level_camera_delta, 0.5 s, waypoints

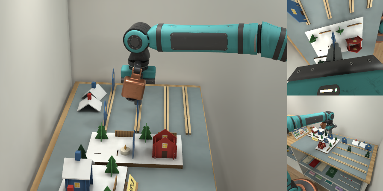R -5 714 1433, 0 100 1, 100 0 -4, 2. Base. Camera 893, 1 44 90, 100 -2 0

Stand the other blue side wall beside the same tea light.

R435550425499500501498
